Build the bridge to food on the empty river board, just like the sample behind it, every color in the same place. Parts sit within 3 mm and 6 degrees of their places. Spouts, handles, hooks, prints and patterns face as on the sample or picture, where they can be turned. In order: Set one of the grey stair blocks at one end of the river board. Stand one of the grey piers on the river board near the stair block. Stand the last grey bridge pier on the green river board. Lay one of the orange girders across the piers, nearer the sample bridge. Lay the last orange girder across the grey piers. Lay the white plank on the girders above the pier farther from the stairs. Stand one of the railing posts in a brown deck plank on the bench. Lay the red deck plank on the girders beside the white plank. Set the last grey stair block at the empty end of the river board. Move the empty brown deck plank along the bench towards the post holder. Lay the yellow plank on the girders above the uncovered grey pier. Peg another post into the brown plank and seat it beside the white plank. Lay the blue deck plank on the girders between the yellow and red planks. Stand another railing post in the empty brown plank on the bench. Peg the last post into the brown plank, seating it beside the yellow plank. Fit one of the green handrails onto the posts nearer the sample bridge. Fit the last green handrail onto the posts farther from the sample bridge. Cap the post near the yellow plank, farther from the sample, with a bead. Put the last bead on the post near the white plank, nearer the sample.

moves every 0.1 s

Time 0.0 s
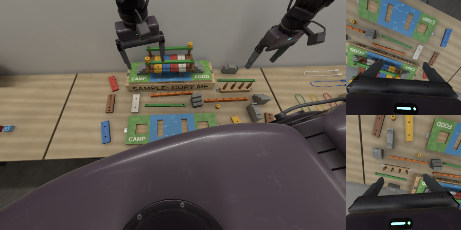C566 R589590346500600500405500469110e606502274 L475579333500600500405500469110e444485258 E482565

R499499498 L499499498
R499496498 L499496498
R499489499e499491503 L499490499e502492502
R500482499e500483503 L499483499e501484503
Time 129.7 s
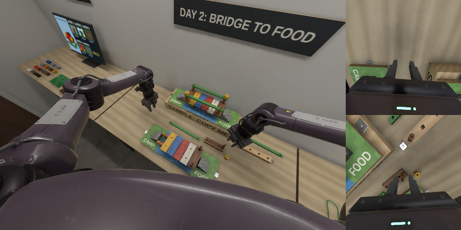C557 R585665307500600501538501407028e624556256 L462669371500600500555500583033e428570311 E508556

R549496504e506494486
R547497504500499500500
R540498503
R528498501
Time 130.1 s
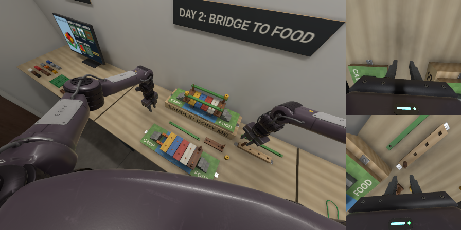C557 R605664309500600501539501408033e626554250 L462669371500600500555500583033e428570311 E508556

R517498501
hold
R500499499
R499499499
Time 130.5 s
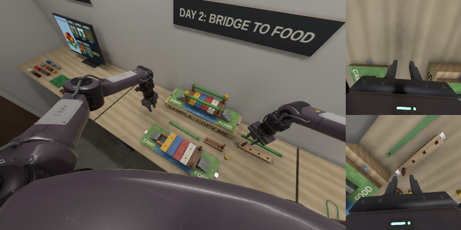C557 R610664310500600501539501408033e627554248 L462669371500600500555500583033e428570311 E508556

hold
R499501499
R499508498499500499500
R499514498
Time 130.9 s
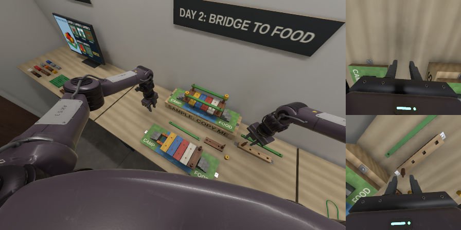C557 R610666310501600500539499408033e627555250 L462669371500600500555500583033e428570311 E508556

R499517500
R499518499
R498519499
R499518499
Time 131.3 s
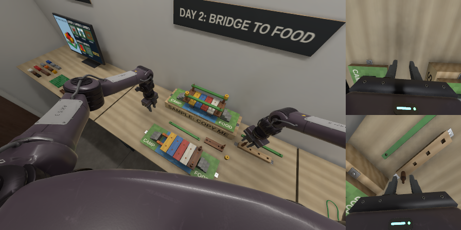C557 R610675310501600499539499408033e625558253 L462669371500600500555500583033e428570311 E508556

R499516499
R499512499501500500467
R499506499
hold
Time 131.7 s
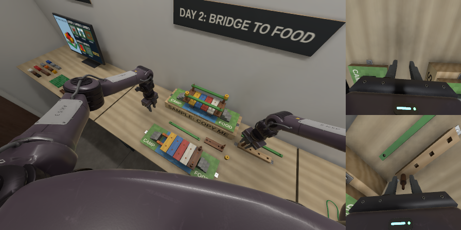C557 R610680310501600500539500408033e624561255 L462669371500600500555500583033e428570311 E508556

hold
hold
hold
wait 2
R499497499
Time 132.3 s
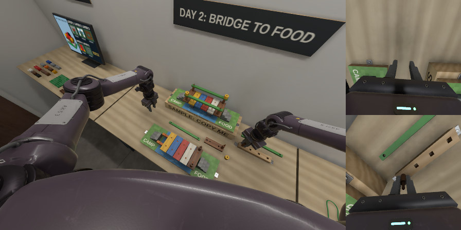C557 R610680310501600500539500408014e624561255 L462669371500600500555500583033e428570311 E508556

R499491499
R498486499
R496483500e500492503
R490481501
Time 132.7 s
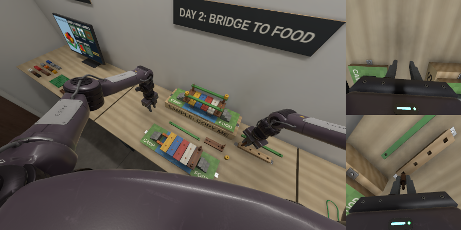C557 R609675310501600500539500408014e625558253 L462669371500600500555500583033e428570311 E508556

R478479503
R466479505
R455481508
R448486508
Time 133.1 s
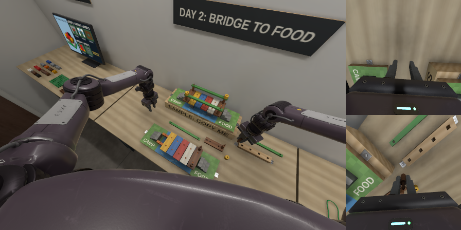C557 R596666312501600501539500408014e624555257 L462669371500600500555500583033e428570311 E508556

R445496509
R445505509e477507538
R446512509e473509539
R449517508
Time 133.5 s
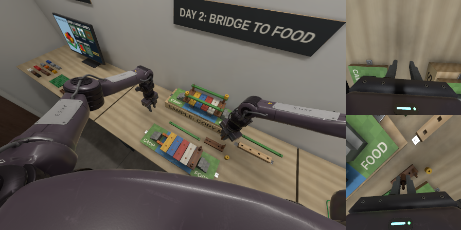C557 R572668317501600500539500408014e615558271 L462669371500600500555500583033e428570311 E508556

R456518507
R465516506
R478513503
R490510501
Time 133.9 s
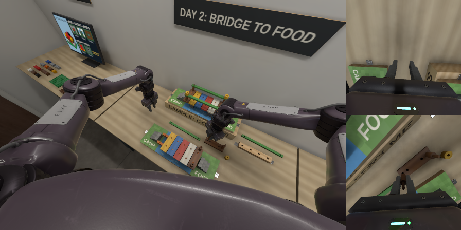C557 R557674319501600500539500408014e605565281 L462669371500600500555500583033e428570311 E508556

R497505500
hold
hold
hold
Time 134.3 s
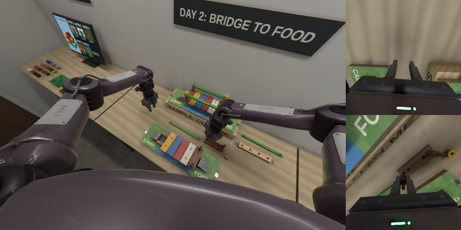C557 R556677320501600500539500408014e604566281 L462669371500600500555500583033e428570311 E508556

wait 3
R501499499 L500499497
hold
L500499498
hold
hold
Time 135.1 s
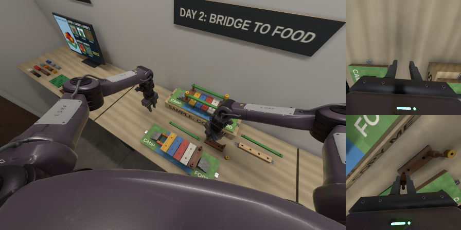C557 R556677320501600500539500408014e604566281 L462669370500600500555500583033e428570311 E508556

R500502498
R499504498
R499505498
R500506499
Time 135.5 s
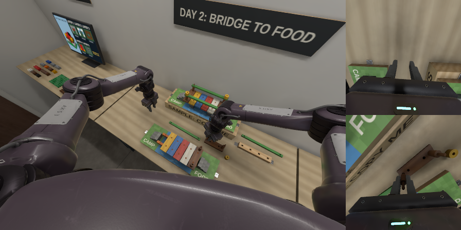C557 R556679319501600500539500408014e604567281 L462669370500600500555500583033e428570311 E508556

R500507499
R500508499
R500509499
R500511499
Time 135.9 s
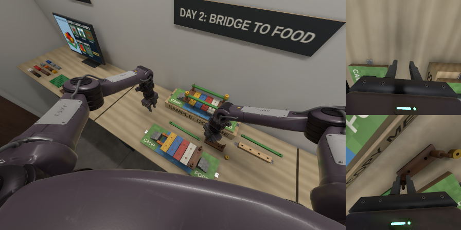C557 R556682320501600500539500408015e603568282 L462669371500600500555500583033e428570311 E508556

R500509499
hold
R500505499
R500501499
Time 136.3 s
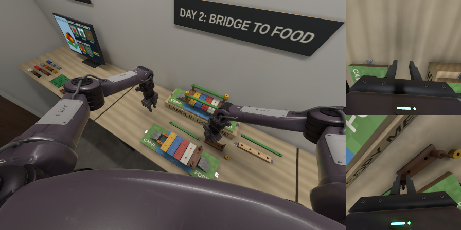C557 R556682320501600500539500408014e603569282 L462669371500600500555500583033e429570312 E508556

R500499499
hold
R500499498
hold
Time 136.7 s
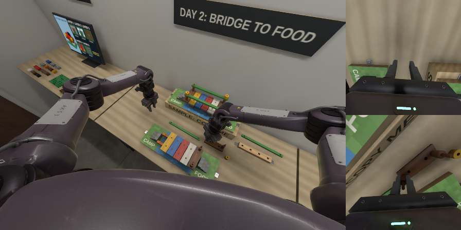C557 R556682319501600500539500408014e603569281 L462669370500600500555500583033e428570311 E508556

hold
hold
R499490499500501500500
R496479500500503500500e500489503
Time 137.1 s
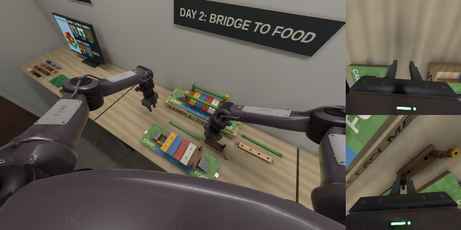C557 R555679319501600500538500407014e603568281 L462669370500600500555500583033e428570311 E508556

R487467501500508500500e497486506
R479458501500514500500e495487507
R472452502500519500500e491486510
R469450502499521500500e487484513
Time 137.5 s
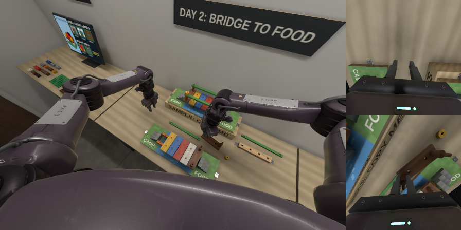C557 R545660321500600500515500401014e603561283 L462669370500600500555500583033e428570311 E508556

R467449503499522500500e481475517
R466451503500523500500e476463519 Le506502501
R463462502500525500500e469462519
R460478503500528500500e462471519
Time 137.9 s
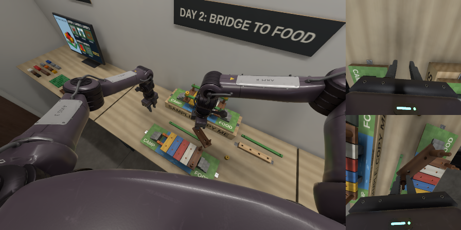C557 R530642322500600500478500402014e593547291 L462669370500600500555500583033e428570311 E508556

R454498504500532500500e456494520 Le506498502
R449515505500536500500e451507520
R447523505500537500500e449517518
R447524506500537501500e450526513
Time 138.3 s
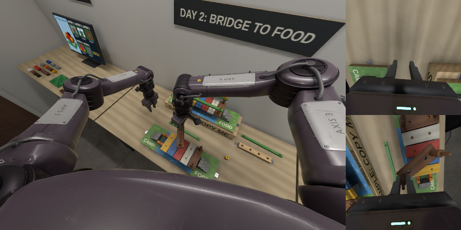C557 R507649324501600499431500428014e572548299 L462670370500600500555500583033e429570311 E508556

R450525504500535501500e452529507
R457524502501531500500
R472519501501521500500
R487515500500510501500
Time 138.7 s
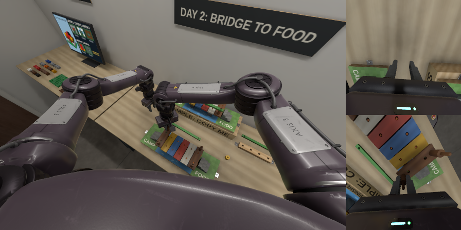C557 R492657326501600499409500458014e554559300 L462669370500600500555500583033e429569311 E508556

R497509500500504501500
hold
hold
hold
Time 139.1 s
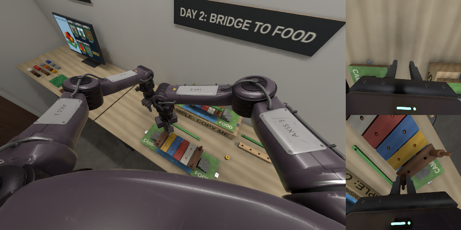C557 R490660326500600499408500462014e552561300 L462669370500600500555500583033e428569311 E508556

hold
R502501499499501501500
R503503499498501501500
R502504499498501501500
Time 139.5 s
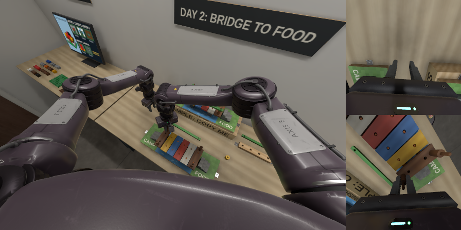C557 R491661326499600497407498463014e553561300 L462669370500600500555500583033e429569311 E508556

R501504499
R501504499
R501504498
R501504498
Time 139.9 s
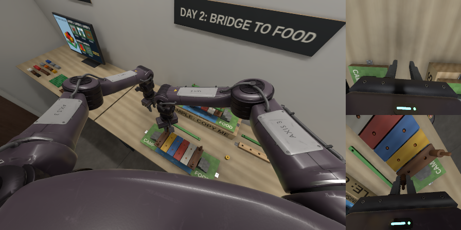C557 R491663326499600497407498463014e553563300 L462669370500600500555500583033e429569311 E508556

R501504498
R501502499
R501500499
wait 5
R502500498
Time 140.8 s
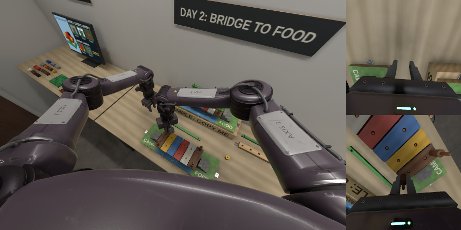C557 R491664326499600497407498463014e552564300 L462669370500600500555500583033e429569311 E508556

hold
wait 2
R501500498500500500514
hold
hold
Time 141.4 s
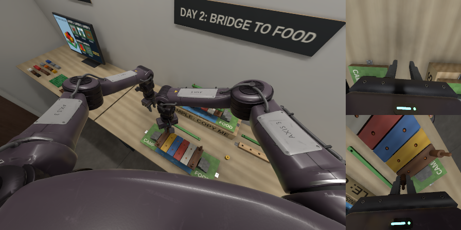C557 R491664326499600497407498463014e553564300 L462669370500600500555500583033e429569311 E508556

hold
R501499499
hold
R501494499
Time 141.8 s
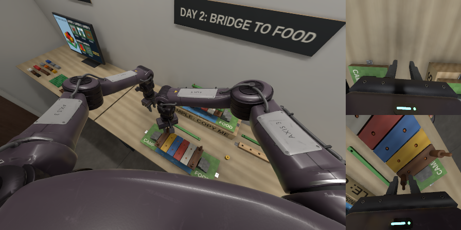C557 R491664326499600497407498463028e553564300 L462669370500600500555500583033e429569311 E508556

R501486499
R501478499 L503499496
R503472498 L510501492
R510470497500499500505e510476502 L520503487
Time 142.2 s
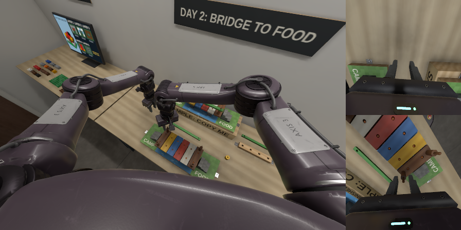C557 R491655326499600497407498463028e555559300 L464669369500600500555500583033e429570311 E508556

R523472496500497500500e520470501 L532504480
R537478495500496500500e534477499 L541506475
R551488493500495500500e545487494 L547507471
R559495493500494500500e550489490 L549507471
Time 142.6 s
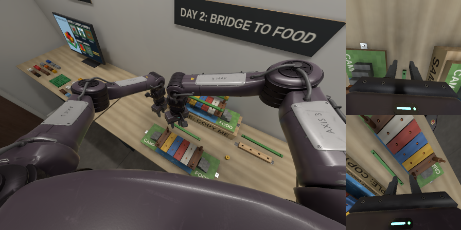C557 R507646325499600497409498458033e571549299 L481672360500600500555500583033e434573311 E508556

R561498493500493500500 L549507470
R561500492500493500500 L548508470
R560500492500493500500 L547510470500499500500
R560500493501493500500e543493474 L545510472
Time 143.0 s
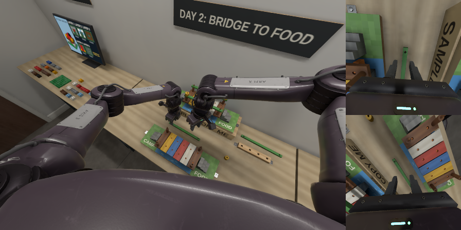C557 R533648322499600497415497448033e592547291 L502678347500600500555500584033e445578310 E508556

R560502493501493499500e540497472 L541512474
R559505493500494499500 L533511480
R558511493500494500500 L523507486
R557517493500493500500 L511505491
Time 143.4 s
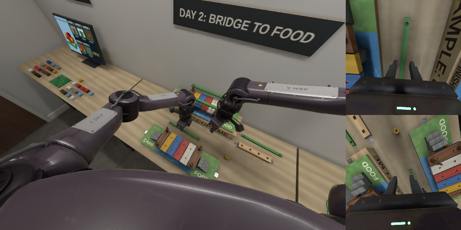C557 R560649320499600498420498440033e609546277 L517682339499600500555500584033e457582308 E508556

R556519494501493499500 L503502496
R554520494501494499500
R554522493500494499500
R555522493500494499500e515516478
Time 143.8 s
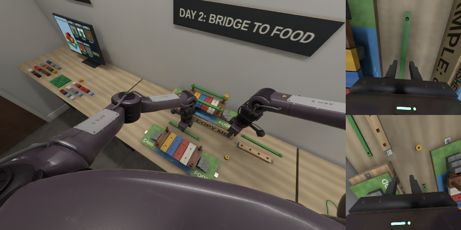C557 R585659317499600498427498432033e619550265 L518682338500600500555500584033e458582308 E508556

R556521494501494500500e512515480
R556521493501494500500e508509486
R555521493501493499500e504507491
R554521493501493499500e503513493
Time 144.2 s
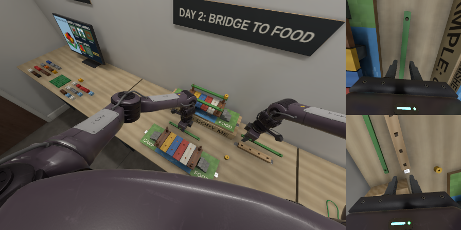C557 R607668315499600499432499426033e623554257 L518682338500600500555500584033e458582308 E508556

R554521494501494500500
R553521493500494500500
R549518495501494499500
R541515495501495499500
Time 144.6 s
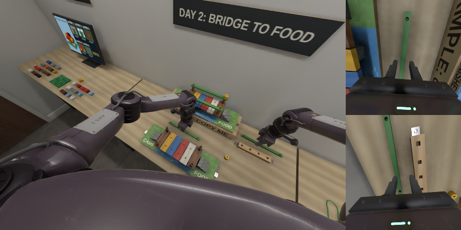C557 R631678313499600499440499420033e623560256 L518682338500600500555500584033e457582308 E508556

R528510496e495514507
R515505498501498499500
R506501498
R501498499500500500500
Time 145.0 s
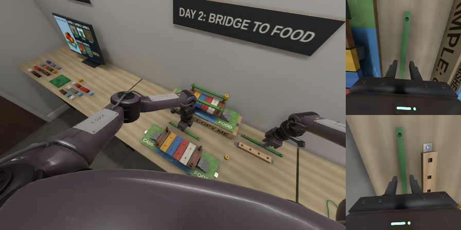C557 R643682312500600500444500417033e622563257 L518682338500600500555500584033e457582308 E508556

hold
R498499499
hold
hold
R497498499
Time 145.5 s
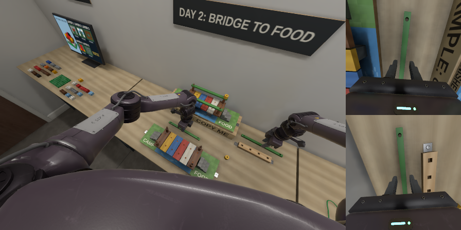C557 R643682312500600500444500417033e622563257 L518682338500600500555500584033e457582308 E508556

R496498499
hold
hold
hold
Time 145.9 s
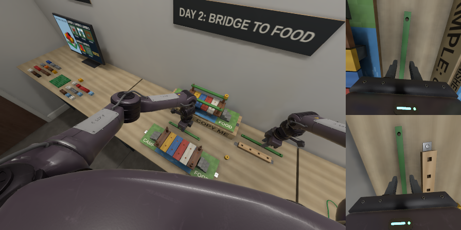C557 R642682312500600500444500417033e622563257 L518682338500600500555500584033e457582308 E508556

L499506498
L498512498501501500500
L498514498
L499512499500500500467
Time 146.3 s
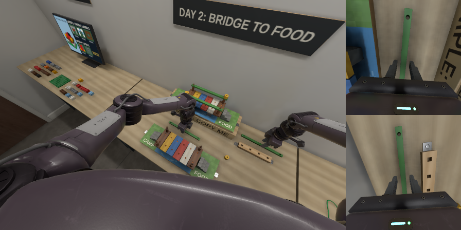C557 R642682312500600500444500417033e622563257 L518687338499600501555500583033e459584306 E508556

L499507499
hold
hold
hold
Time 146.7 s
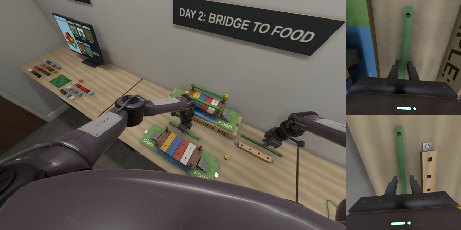C557 R642682312500600500444500417033e622563257 L518689338499600500555500583023e460585306 E508556

hold
hold
hold
L499497498
L499490498
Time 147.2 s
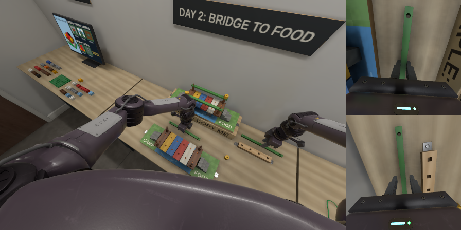C557 R642682312500600500444500417033e622563257 L518688338499600500555500583015e460585306 E508556

L498482496
L496472488
L494463479500499500500e480485510
L494456473e479480510
